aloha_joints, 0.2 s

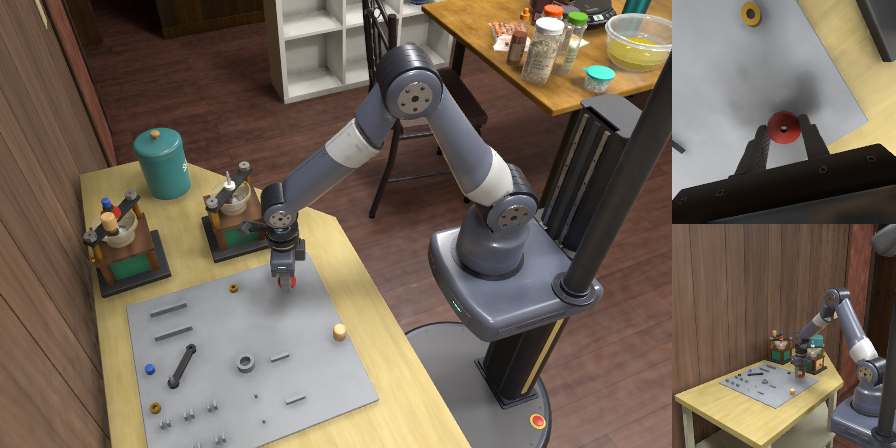R joints 11 43 89 0 48 7, 512 -87 47, 1 0 -100, -31 -95 0, 39. Torso joints 590. Base. Camera 645 656 977, -22 -67 -71, -95 33 -1
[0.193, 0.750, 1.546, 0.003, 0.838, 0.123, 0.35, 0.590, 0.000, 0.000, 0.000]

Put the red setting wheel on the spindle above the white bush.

[0.225, 0.676, 1.482, 0.002, 0.976, 0.104, 0.26, 0.590, 0.000, 0.000, 0.000]
